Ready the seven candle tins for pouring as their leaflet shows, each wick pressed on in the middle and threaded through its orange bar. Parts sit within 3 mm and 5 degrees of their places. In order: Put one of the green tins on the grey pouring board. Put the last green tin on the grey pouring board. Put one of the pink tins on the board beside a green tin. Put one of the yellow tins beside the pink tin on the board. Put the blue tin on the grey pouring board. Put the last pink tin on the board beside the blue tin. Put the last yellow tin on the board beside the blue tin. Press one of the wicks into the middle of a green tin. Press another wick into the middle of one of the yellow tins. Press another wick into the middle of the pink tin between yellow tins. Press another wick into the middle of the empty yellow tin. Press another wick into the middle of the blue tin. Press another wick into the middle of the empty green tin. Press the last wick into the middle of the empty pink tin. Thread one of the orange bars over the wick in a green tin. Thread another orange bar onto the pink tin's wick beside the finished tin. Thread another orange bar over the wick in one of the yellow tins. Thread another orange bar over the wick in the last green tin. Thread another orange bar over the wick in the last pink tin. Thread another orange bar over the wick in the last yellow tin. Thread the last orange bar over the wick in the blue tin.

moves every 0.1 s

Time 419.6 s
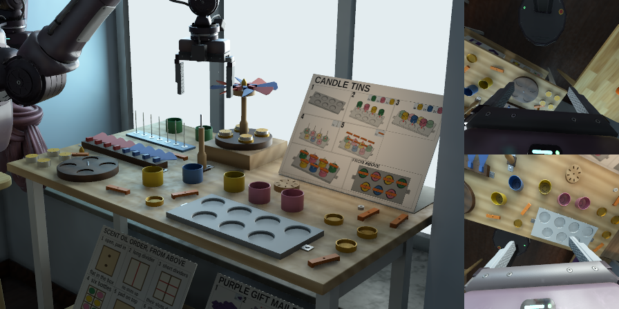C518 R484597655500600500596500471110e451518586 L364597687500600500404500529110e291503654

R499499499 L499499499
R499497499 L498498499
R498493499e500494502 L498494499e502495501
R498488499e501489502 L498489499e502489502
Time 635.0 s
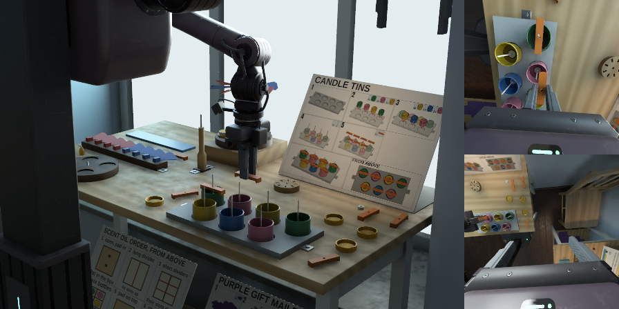C518 R582547572500600500576500435110e524468522 L509643641500600500565500576016e450544674

L492500500
L486500499
L487501499
L491503499
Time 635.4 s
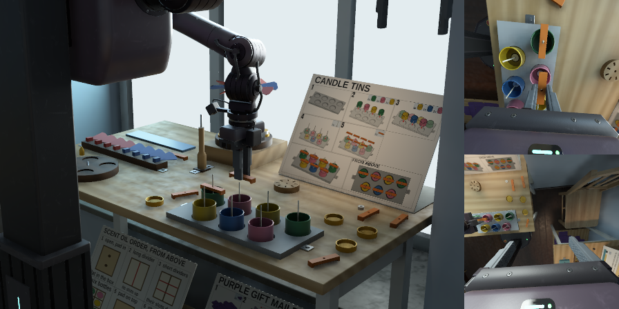C518 R582547572500600500576500435110e524468522 L505643641500600500565500576016e448545676

L495504499
L498504499
L499504500
L498504500
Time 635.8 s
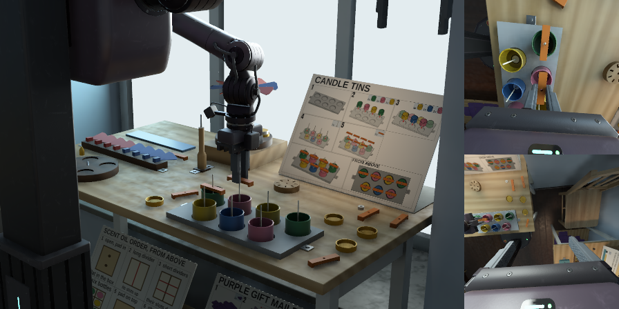C518 R582547572500600500576500435110e524468522 L505645640500600500565500576016e447546676

L498505500
L498506500
hold
hold
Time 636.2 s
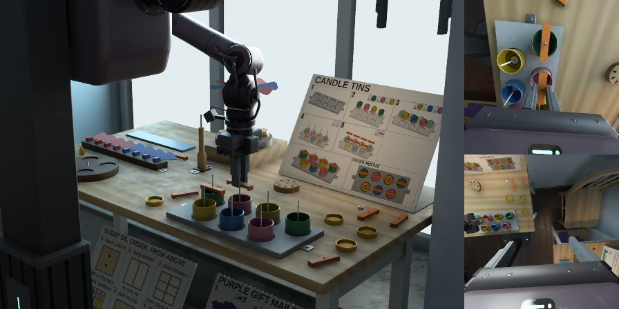C518 R582547572500600500576500435110e524468522 L504647640500600500565500576016e447547675

hold
L498499500
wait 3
L498499500
hold
hold
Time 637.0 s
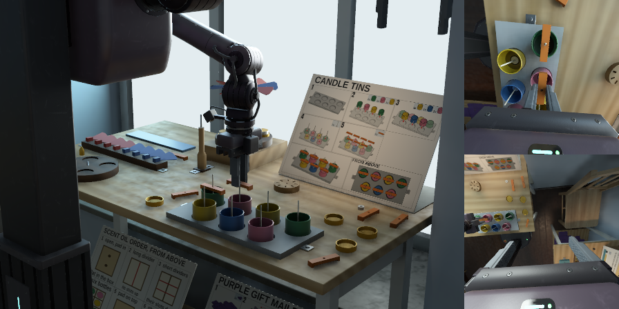C518 R582547572500600500576500435110e524468522 L504647640500600500565500576016e447547675

L498505500
L498512500e505503494
L499515500
L499514500
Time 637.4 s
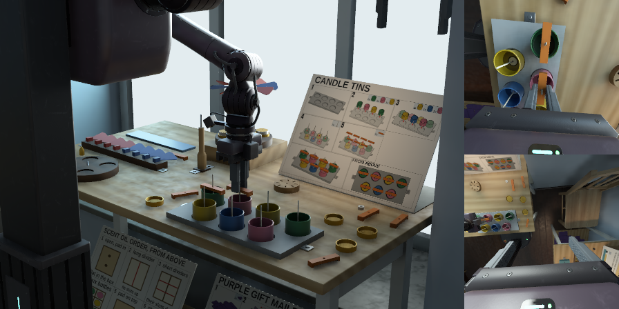C518 R582547572500600500576500435110e524468522 L504652641499600500565500576016e448548674

L498511499500500500500
L499508500500500500510
L499504500500500500506
hold
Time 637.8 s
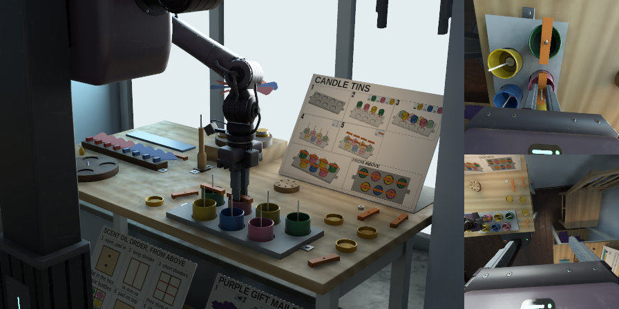C518 R582547572500600500576500435110e524468522 L504656640499600500565501576021e448550672

L498500500
hold
hold
hold
hold
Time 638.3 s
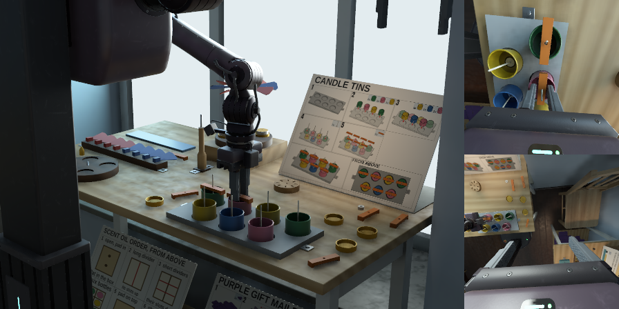C518 R582547572500600500576500435110e524468522 L504656640499600500565501576022e448550672

L499492500
L499487500500500499478
L499490500
L498496500
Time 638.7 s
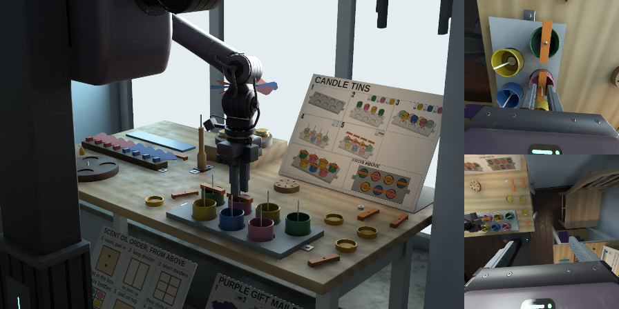C518 R582547572500600500576500435110e524468522 L504652641500600500565500576022e448549674

hold
hold
hold
hold
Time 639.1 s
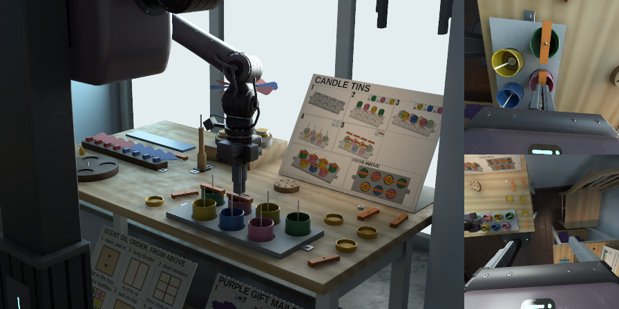C518 R582547572500600500576500435110e524468522 L504652641500600500565500576002e448549674

hold
L499498500
hold
L499501500
L498504500
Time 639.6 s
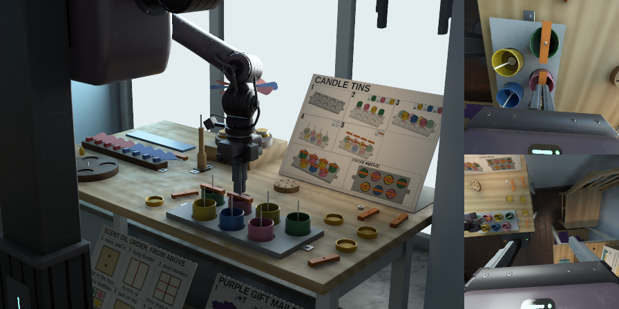C518 R582547572500600500576500435110e524468522 L504652641500600500565500576002e448549674

hold
L498503500500500500518
hold
hold
